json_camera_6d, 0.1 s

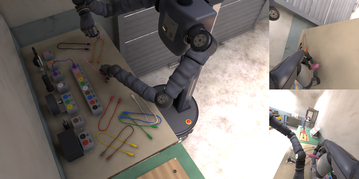R -187 -270 1247, 40 73 55, 8 57 -82, 1, tips 18 34 106, 20 56 108, 7 45 62, -10 44 56, -22 42 51. L -185 -76 1513, -43 55 71, 10 81 -57, 15, tips 17 -26 107, 18 -68 108, 6 -43 74, -10 -40 66, -21 -39 60. Base. Camera 1214, 0 -57 -82
{"right": {"position": [-0.187, -0.270, 1.247], "rotation": [0.914, -0.368, -0.169, 0.080, 0.573, -0.815], "gripper": 0.001, "thumb": [0.018, 0.034, 0.106], "index": [0.020, 0.056, 0.108], "middle": [0.007, 0.045, 0.062], "ring": [-0.010, 0.044, 0.056], "little": [-0.022, 0.042, 0.051]}, "left": {"position": [-0.185, -0.076, 1.513], "rotation": [0.896, 0.174, 0.408, 0.102, 0.815, -0.570], "gripper": 0.015, "thumb": [0.017, -0.026, 0.107], "index": [0.018, -0.068, 0.108], "middle": [0.006, -0.043, 0.074], "ring": [-0.010, -0.040, 0.066], "little": [-0.021, -0.039, 0.060]}, "base": [0.000, 0.000, 0.000]}

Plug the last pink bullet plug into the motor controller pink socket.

{"right": {"position": [-0.187, -0.270, 1.247], "rotation": [0.915, -0.367, -0.169, 0.080, 0.573, -0.815], "gripper": 0.000, "thumb": [0.019, 0.043, 0.102], "index": [0.021, 0.048, 0.104], "middle": [0.007, 0.045, 0.062], "ring": [-0.010, 0.044, 0.055], "little": [-0.022, 0.042, 0.051]}, "left": {"position": [-0.186, -0.075, 1.514], "rotation": [0.896, 0.174, 0.409, 0.102, 0.815, -0.571], "gripper": 0.008, "thumb": [0.017, -0.031, 0.107], "index": [0.018, -0.063, 0.108], "middle": [0.006, -0.044, 0.074], "ring": [-0.010, -0.040, 0.066], "little": [-0.021, -0.039, 0.060]}, "base": [0.000, 0.000, 0.000]}
